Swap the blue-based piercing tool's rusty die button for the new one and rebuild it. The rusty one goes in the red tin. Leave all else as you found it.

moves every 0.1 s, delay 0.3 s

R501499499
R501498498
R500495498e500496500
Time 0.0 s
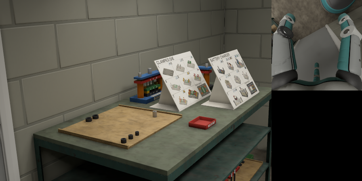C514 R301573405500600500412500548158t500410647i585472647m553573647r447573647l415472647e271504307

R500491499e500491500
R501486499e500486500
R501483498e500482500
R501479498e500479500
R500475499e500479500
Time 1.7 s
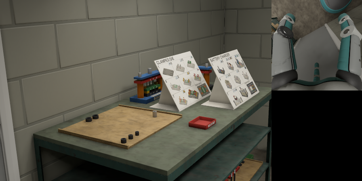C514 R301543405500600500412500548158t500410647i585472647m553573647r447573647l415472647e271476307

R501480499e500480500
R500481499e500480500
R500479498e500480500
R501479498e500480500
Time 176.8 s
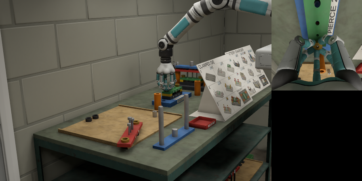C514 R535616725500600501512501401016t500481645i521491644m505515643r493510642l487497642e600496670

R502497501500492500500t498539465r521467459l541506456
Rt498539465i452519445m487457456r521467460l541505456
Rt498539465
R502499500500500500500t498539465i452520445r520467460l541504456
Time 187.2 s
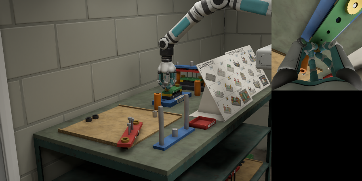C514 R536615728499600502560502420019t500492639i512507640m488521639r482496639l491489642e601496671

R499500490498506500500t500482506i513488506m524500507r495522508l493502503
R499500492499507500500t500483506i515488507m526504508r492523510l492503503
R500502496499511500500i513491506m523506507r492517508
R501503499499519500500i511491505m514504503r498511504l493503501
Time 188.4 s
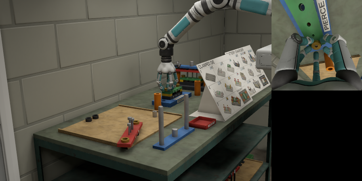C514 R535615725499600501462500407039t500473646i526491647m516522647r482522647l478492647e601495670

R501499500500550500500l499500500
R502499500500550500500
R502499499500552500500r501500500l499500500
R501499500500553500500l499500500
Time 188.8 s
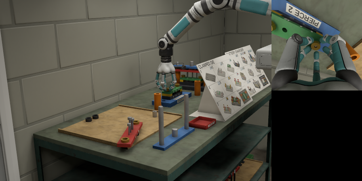C514 R535615725500600501408501460038t500473646i525492647m516522647r483522647l476492647e600496670

R501499500500553501500
R501499500500553501500
R502499500500553500500
R502499500500553500500
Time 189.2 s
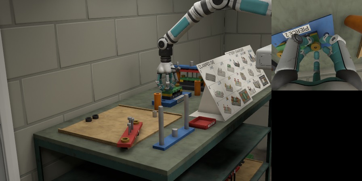C514 R535615725501600501407501536038t500473646i525492647m516522647r484522647l475492647e600496670

R501499500500553500500
R501499500500554501500
R501499499500554501500
R501499500500553500500
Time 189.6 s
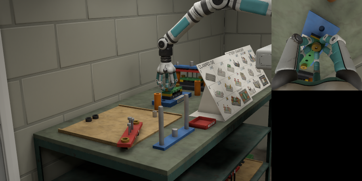C514 R535615725501600500461500592038t500473646i525492647m516522647r484522647l475492647e600496670

R501499500500553500500
R502499500500553500500
R502498500500553501500
R501499499500553501500
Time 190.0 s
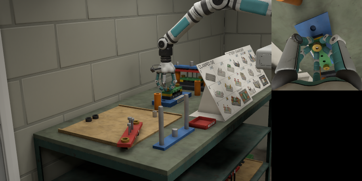C514 R535615725501600500540500592038t500473646i525492647m516522647r484522647l475492647e600496670

R501499499500554500500
R501499500500554500500
R501499500500552500500
R502499500500551500500
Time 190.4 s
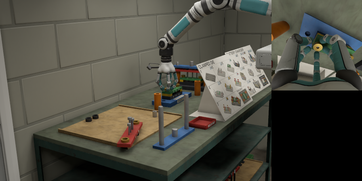C514 R535615725500600500594500535038t500473646i525492647m516522647r484522647l475492647e601496670

R502499500500538500500
R501499500500517500500
hold
hold
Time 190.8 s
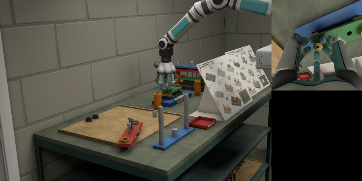C514 R535615725500600500592500460038t500473646i525492647m516522647r484522647l475492647e600496670

Ri499500500
R502499500500498500500t500504500i496501500m498497500r502497500l504502500
R502499500500496500500t500505500i494502500m497496500r503496500l505502500
R501499500500495501500t500505500m497496500r503496500l505502500
R501499499500495501500t500505500i499500499m497496500r503496500l505502500
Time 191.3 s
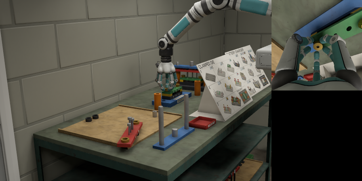C514 R535615725500600500588500453038t500473646i525492647m516522647r484522647l475492647e600496670

R501499499500491500500t500503500i497501499m499499500l502501500
R501499499500484500500t500503498i492502496m496495497r503496497l505502497
R501499499500469500500t500507496i484505493m492489493r507491494l511503494
R501499499500455500500t500510494i481506490m490485490r509488491l515505491
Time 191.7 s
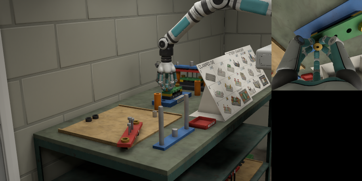C514 R535615725499600500591501459028t500479647i522493648m513518647r487518647l480494647e601496670

R501498499500448500500t500510494i481506489m491484489r509488491l514504491
R500498499500447500500t500511493i480506488m490482488r511487490l515505490
R500498499500447500500t500510494
R500497499500447501500m491482489r512488491
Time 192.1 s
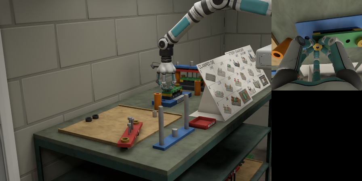C514 R535616725500600499600500502022t500482645i520494646m511518646r489514645l484495645e601496670

R499497499500448501500
R499497499500448500500
R499497499500447500500
R498497499500447500500
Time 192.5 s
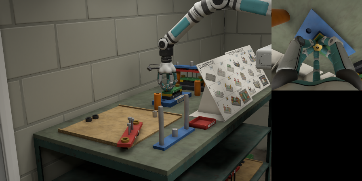C514 R536616725500600500568500573021t500482644i519494646m510517646r488514645l485496644e601496670

R498497499500447500500
R498497498500447501500
R498497498500447501500i482506489m493482489r514488490l517504490
R498497498500447500500
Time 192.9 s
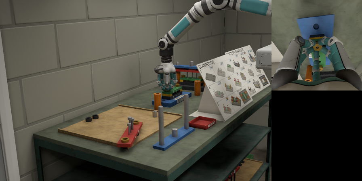C514 R536616726501600500497500600022t500482644i519494646m510517646r488514645l484496645e600496670

R498497497500447500500
R498497497500447500500
R499497497500447500500
R499497496500447500500
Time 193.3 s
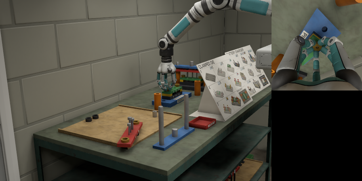C514 R536615726501600501427500568021t500482645i518494646m510517645r488514645l484495645e601496670

R499497496499452500500
R499496496499471500500t499510495m494483491r514490490l517506490
hold
R500495496
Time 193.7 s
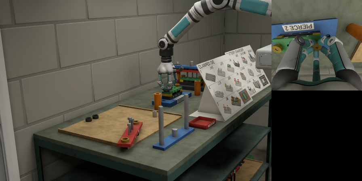C514 R536615726500600501400500495021t500481645i518493646m510516645r488513645l484495645e601496670

R500494496
hold
Rt499511494i482509489l518505488
hold
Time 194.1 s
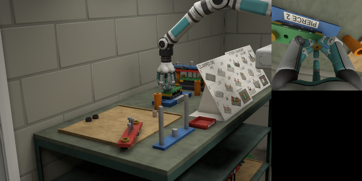C514 R535615726500600500404501470021t500481645i518492646m511515646r488513645l483495645e601496670

hold
R501498499500500500500
hold
R501498498
hold
R501499500
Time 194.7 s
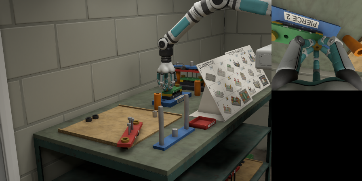C514 R535615726500600501405501470021t500481645i519493646m511515646r489513644l484495644e601496670

hold
hold
R501499499
Rt499510495i483508490m493486491r511490492l516504491
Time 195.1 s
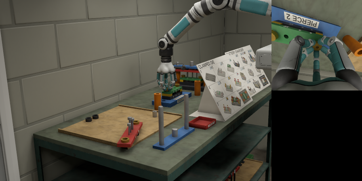C514 R535615726501600500405501470021t500481645i519493646m511515646r489513644l484495644e601496671

R501497498500501500500t500504498i492504496m497493497r506496497l507502496
R500494496500503500500t500499500i500500501m500499500r501500500l500500501
R500494495500504501500i501500500m501500500r500501500l500500499
R500495496500505501500m501501499l500500499
R500497497500509500500t500500499i501500499m501502500r500500499
R500499499500514500500t500498499i502499499m501503500r499501499l501500498
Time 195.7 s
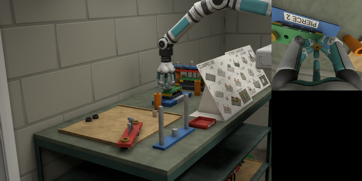C514 R535615726501600500404501472023t500480645i519492647m512516646r488514645l482495645e601496670

R501500499500526500500t500497500i503499500m502503501r498503500l500499499
R502500499500541500500t500497500i503499500m501502500r499502500l500499499
R502499499500550500500m501501500
R502500500500552500500t500501500l502497499
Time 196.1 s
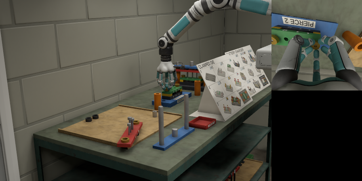C514 R535614725500600500401500486025t500479645i520492646m513517646r488515645l480494645e600495670

R501500500500552500500t500501500
R501500500500553500500
R501500499500553501500r499500500
R501499499500552501500
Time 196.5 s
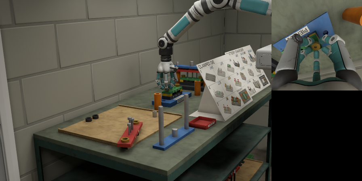C514 R535614725501600501414500552030t500476645i523491646m514519646r487517645l479494644e600495670

R502499500499552500500
R502500500499552500500r500497499l501501500
R501500500500552500500l500501500
R501499500500553500500
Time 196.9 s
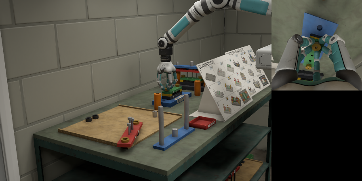C514 R535614725500600500477500597031t500477645i523491646m514519646r486519645l480493644e600495670

R501499499500553500500
R501499499500552500500r501498499
R501499500501552500500
R502500500501552500500
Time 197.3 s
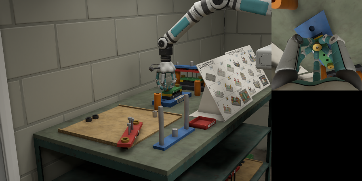C514 R535615725501600499553500585031t500477645i523491646m514519646r486518645l480493644e600496670

R501500499500552501500
R501499500500553501500r500501500
R501499500500551500500
R501499500500534500500
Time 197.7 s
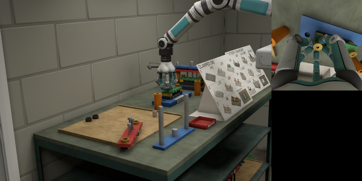C514 R535615725500600500597500522030t500477645i523491646m515519646r486516644l480493644e600496670

R501499500500514500500t500499501i501500500m500501500r499502501l498499501
Rt500498501i502500500m501502500r499503502l496499502
Rt500497501l496499502
Rt500499501i501501501m500500501r499502502l497499502
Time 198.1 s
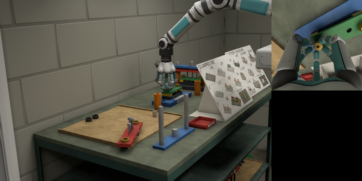C514 R535615725500600500590500456030t500477645i523491646m515519646r486517644l480493644e601496670

R502499499500498500500t500503501i497502501m498497501r501499501l502501501
R502499499500496500500r503497500
R501499500500496500500t500505500i495502500m497496500r503496500l505501500
R501499500500495500500t500505500i499501500m497496500r503496500l505501500
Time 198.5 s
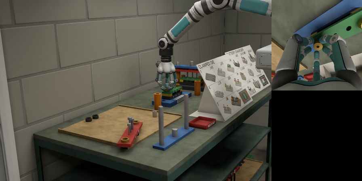C514 R535615725500600500588500453035t500474646i525491646m515521646r485520646l476492646e601496670

R501499500500491500500t500502499i495501498m497496498r502497499l503501499
R501499500500486500500t500506496i489503494m494491494r505493495l508503495
R501499500500472501500t500509494i484505491m491487491r508490492l512504492
R500498499500457501500t500510495i484505491m492485491r509489492l512504493
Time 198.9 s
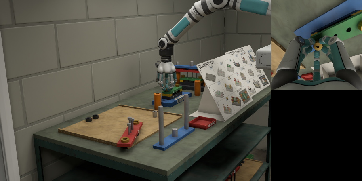C514 R535615725500600500591500459026t500480647i522493647m513518647r488517647l480493647e601496670

R500498499500449500500t500510494i483505490m492484490r510489491l512504493
R500497500500446500500t500511493i481505489m491482488r511487490l513505492
R499497500500446501500t500511494
R499497499500446501500m492481488r511488490
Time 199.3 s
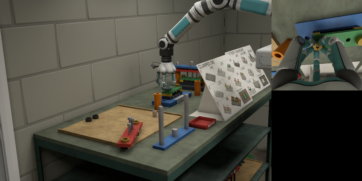C514 R536615725500600499600500499022t500482645i520494646m510517646r489514645l485495644e601496670

R499497499500446501500m493481489r512488490
R498497499500446500500
R498497499500446500500
R498497498500446501500
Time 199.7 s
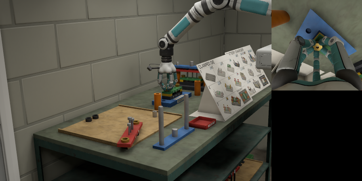C514 R536615725500600499570500571021t500482645i520495645m509517646r489514645l485495644e601496671

R498497498500446501500i482503490m494480489l513506492
R498498497500446500500
R497498497500446500500
R498498497500446500500
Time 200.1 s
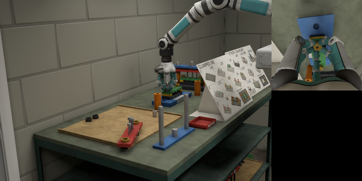C514 R536615726501600500497500600021t500482645i519495645m509517646r488514645l485495644e601496671

R498498496500447500500
R498498496500447500500m495480489r513489490l514506491
R498498495499447500500
R499498495499448500500
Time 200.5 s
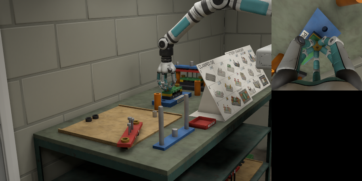C514 R536615726501600501426500567021t500482645i519494645m509517646r489514645l484495644e601496670

R499498495500448500500
R500498495500448500500i483505491m496481490r511489492l514507491
R500498495500449500500
R501498495499449500500
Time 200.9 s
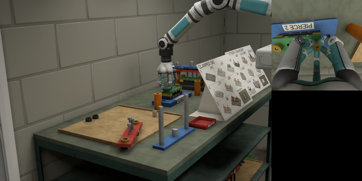C514 R535615726501600501400501495021t500481645i519493645m510516645r490514644l484494644e600496670

R501498496499449500500r509489492
R501498496500449500500
R502498496500449500500
R502498497500449500500i482507490m496482490r507489493
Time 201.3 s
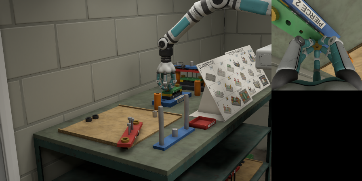C514 R535615726500600501432501427021t500480646i519493646m510515645r491514644l484494644e600495670

R502499497499449500500
R501498498499449500500t500514493i482507489
R501498498500455500500
R501497499500474500500
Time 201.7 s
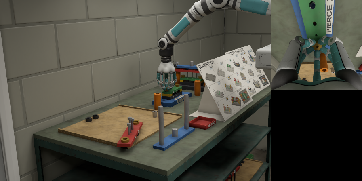C514 R535615726499600501502501400021t500480646i520492646m511515646r491514644l485494644e601495670

R501496499
R501496499500499500500i481507489m495481489r505488493
R501495499
hold
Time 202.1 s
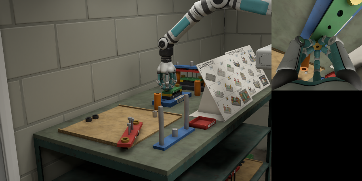C514 R535615725500600500558500419021t500481646i520493646m511515646r491514644l485495644e601495670

hold
R501499499
R501499499500500500500
hold
hold
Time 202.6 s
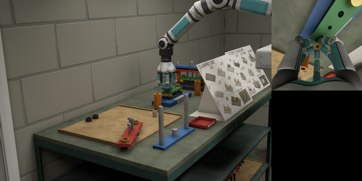C514 R535615725500600500559500420021t500481646i520493646m512515646r491514644l485495644e601495670

R501499500
Rt500514492i481508488r504488493l513506491
hold
hold
R501497499500502500500t500511493i484507490m495483490r504490494l511505493
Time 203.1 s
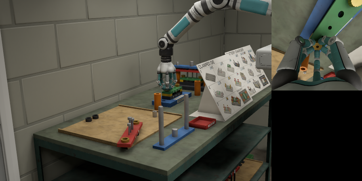C514 R535615725500600500559500420021t500481646i520493646m512515646r491514644l485495644e600495670

R501495499500504501500t500505498i493503497m498493497r501495498l505502498
R501495499500505501500t500500501i499500500m500501500r499500500l499500500
R501495499500506500500t500499500i500501500
R501496499500509500500i500500499m500500499r500501499
R501498499500516500500t500500499i500501499m500500499r500501500l499500500
